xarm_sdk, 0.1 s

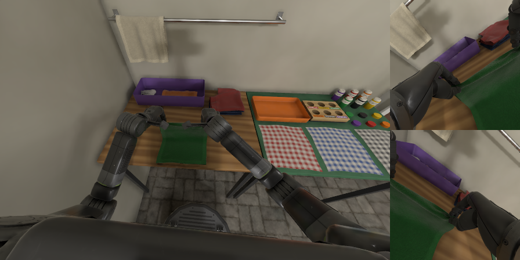R 498 2 914, 26 11 -96, 96 8 27, 2, tips 16 35 125, 22 51 126, 6 53 126, -13 47 122, -28 49 109. L 490 200 915, 26 -10 -96, -96 6 -27, 1, tips 15 -37 125, 21 -53 126, 4 -54 126, -13 -47 122, -27 -49 109. Base. Head 5 52. Camera 74 7 1418, 60 5 -80, 9 -100 0
right.set_servo_cartesian([497.5, 2.0, 914.2, 164.4, -5.0, 95.9])
right.set_gripper_position(16)
right.move_thumb(15.8, 35.5, 124.7)
right.move_index(22.0, 51.2, 125.9)
right.move_middle(6.2, 53.5, 126.4)
right.move_ring(-12.6, 46.9, 122.1)
right.move_little(-27.7, 49.0, 109.4)
left.set_servo_cartesian([490.0, 200.2, 914.9, -164.2, -4.9, -94.7])
left.set_gripper_position(11)
left.move_thumb(15.5, -37.2, 125.4)
left.move_index(20.7, -53.3, 126.5)
left.move_middle(4.4, -53.5, 125.5)
left.move_ring(-12.7, -47.3, 121.8)
left.move_little(-27.4, -48.6, 109.2)
base.move(0.0, 0.0, 0.0)
head.move(5.0, 51.9)

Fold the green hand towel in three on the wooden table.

right.set_servo_cartesian([475.6, 1.8, 907.8, 158.9, -5.3, 95.9])
right.set_gripper_position(0)
right.move_thumb(19.9, 71.2, 106.3)
right.move_index(18.3, 28.5, 114.2)
right.move_middle(4.8, 41.9, 120.4)
right.move_ring(-12.6, 46.7, 122.0)
right.move_little(-27.1, 49.5, 109.0)
left.set_servo_cartesian([468.9, 200.7, 907.3, -159.1, -5.0, -94.6])
left.set_gripper_position(0)
left.move_thumb(19.9, -76.4, 105.1)
left.move_index(19.2, -30.3, 116.0)
left.move_middle(4.9, -42.6, 119.9)
left.move_ring(-12.7, -47.2, 121.8)
left.move_little(-27.5, -49.5, 109.1)
base.move(0.1, 0.0, 0.0)
